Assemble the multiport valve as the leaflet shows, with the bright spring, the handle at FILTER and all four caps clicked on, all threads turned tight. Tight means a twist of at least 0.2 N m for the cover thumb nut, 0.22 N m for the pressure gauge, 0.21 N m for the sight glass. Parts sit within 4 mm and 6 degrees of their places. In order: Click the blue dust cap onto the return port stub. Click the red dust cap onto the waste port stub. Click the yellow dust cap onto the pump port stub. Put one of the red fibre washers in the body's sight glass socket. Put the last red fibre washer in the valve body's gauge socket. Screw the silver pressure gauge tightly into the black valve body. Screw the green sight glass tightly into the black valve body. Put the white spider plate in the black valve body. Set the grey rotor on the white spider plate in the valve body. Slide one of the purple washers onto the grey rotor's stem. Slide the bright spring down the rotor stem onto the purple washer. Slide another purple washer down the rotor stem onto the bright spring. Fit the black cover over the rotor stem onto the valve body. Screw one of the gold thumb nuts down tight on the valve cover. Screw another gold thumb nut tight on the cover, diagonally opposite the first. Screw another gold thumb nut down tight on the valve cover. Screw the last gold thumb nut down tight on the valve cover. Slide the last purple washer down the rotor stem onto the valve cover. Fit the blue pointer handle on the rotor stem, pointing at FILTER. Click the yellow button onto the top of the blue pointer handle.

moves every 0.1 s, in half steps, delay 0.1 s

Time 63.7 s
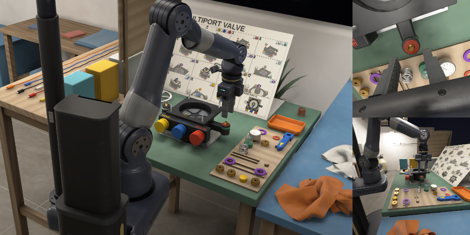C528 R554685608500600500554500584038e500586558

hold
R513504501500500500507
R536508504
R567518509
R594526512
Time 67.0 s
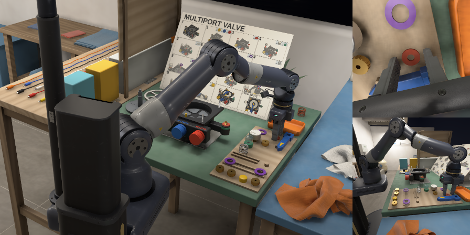C528 R603711615500600500555500584039e538619574

hold
R497498499500500500497
hold
R499498498500500500497
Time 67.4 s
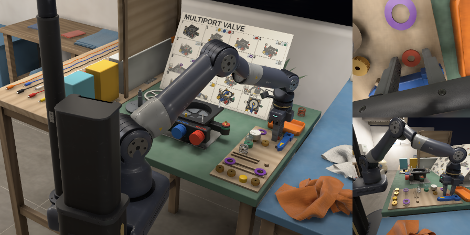C528 R603712615500600500555500584036e538620574

R499498498
R499498498500500500497
hold
R497498499500500500497
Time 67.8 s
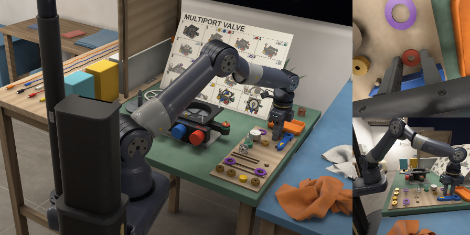C528 R603711615500600500555500584030e538620574

hold
R497498499500500500497
hold
R500500500500500500497
R500500500500500500497
R499500498500500500497
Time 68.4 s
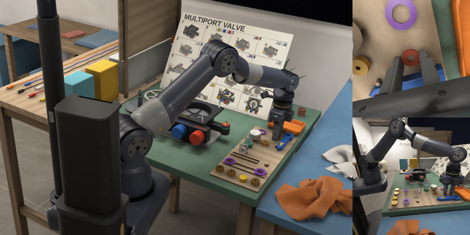C528 R603712615500600500555500584027e538620574

R499498498500500500497
hold
R497496499500500500497
R497484499
R497464499
R494436500
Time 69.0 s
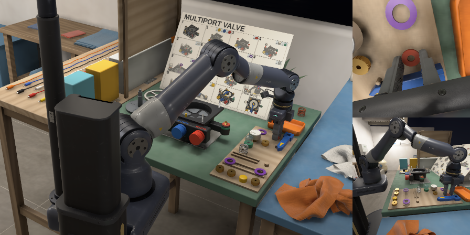C528 R603710615500600499555501584027e538619574

R482412504
R459402509
R435404515
R411422520
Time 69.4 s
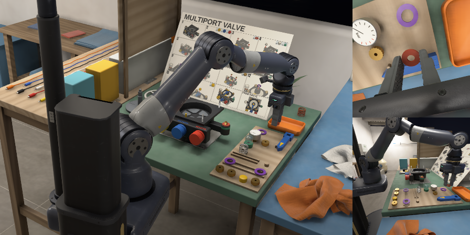C528 R599694616500600500555500584027e532611572

R394444524
R386464527
R383476528
R380482527
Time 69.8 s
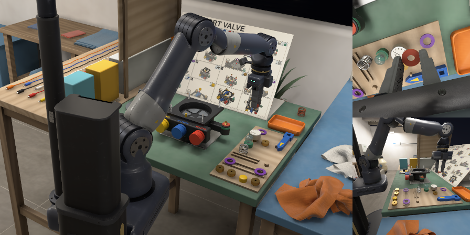C528 R577681621500600500555500584027e516597570

R378484528
R378484528
R382484527
R380484527
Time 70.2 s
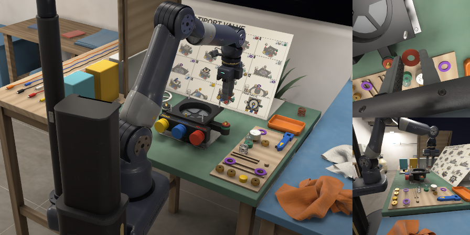C528 R551678628500600499555500584027e501589568

R380486527
R380488527
R381490529
R384504528
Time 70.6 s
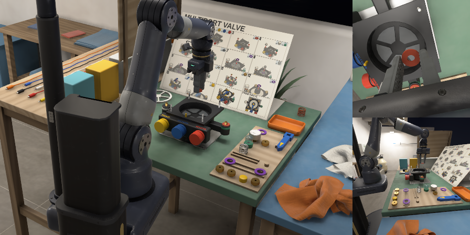C528 R525675634501600499555500584027e489585565

R392522525
R417542518
R447556511
R472556506
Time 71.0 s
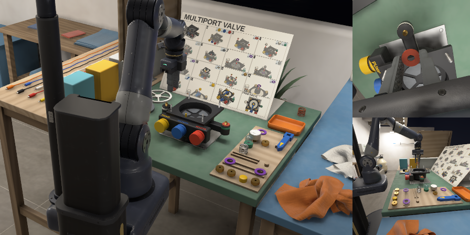C528 R503679640501600499555500584027e482585567

R490546502
R500532500
R502522499
R501510497
